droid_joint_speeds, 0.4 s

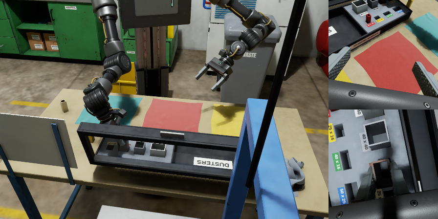R joints 39 -8 38 64 -34 -97 -63, 641 -242 102, 15 39 -91, 94 -35 0, 24. L joints 30 53 -43 119 -48 -6 56, 457 167 219, 28 -77 -57, -94 -34 0, 110. Torso joints 937. Base. Camera 1502 -243 884, -79 16 -60, 20 98 0

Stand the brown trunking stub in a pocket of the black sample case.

[-0.01, 0.03, -0.03, -0.07, 0.01, 0.07, 0.00, 0.81, 0.00, 0.00, 0.00, 0.00, 0.00, 0.00, 0.00, 0.00, 0.000, 0.000, 0.000, 0.000]
